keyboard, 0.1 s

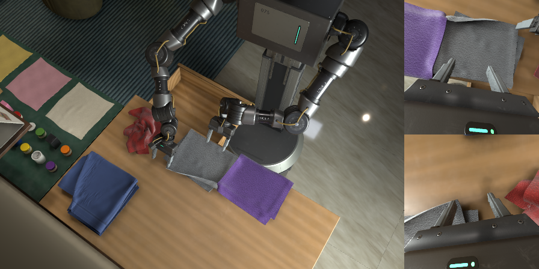R -233 1653 713, -26 88 -39, -84 0 54, 72. L 20 1585 762, -29 85 -45, -84 0 55, 73. Base. Camera 2482, -2 89 46, 100 3 0

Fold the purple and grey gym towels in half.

R> d5 r9 s1
